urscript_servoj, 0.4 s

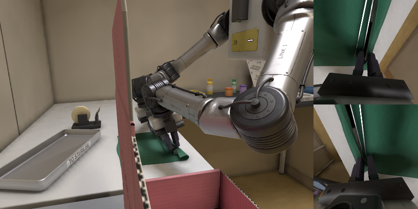R joints 51 14 -77 90 66 -99 -30, 418 -5 37, -26 -6 -97, 94 20 -26, 13. L joints 35 35 -60 110 62 -101 -15, 373 143 37, -25 -6 -97, -95 -20 25, 13. Torso joints 384. Base. Camera 464 819 313, -7 -97 -21, -100 7 -3
servoj([0.8967, 0.2443, -1.3482, 1.5661, 1.1473, -1.7291, -0.5215]) # right
rq_move(219) # right
servoj([0.6140, 0.6091, -1.0534, 1.9266, 1.0779, -1.7584, -0.2570]) # left
rq_move(219) # left
set_torso([0.384])
set_base([0.000, 0.000, 0.0000])

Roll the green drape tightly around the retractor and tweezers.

servoj([0.9556, 0.2358, -1.3291, 1.5513, 1.0890, -1.6970, -0.5333]) # right
rq_move(184) # right
servoj([0.6965, 0.6226, -1.0416, 1.9078, 1.0185, -1.7518, -0.3146]) # left
rq_move(183) # left
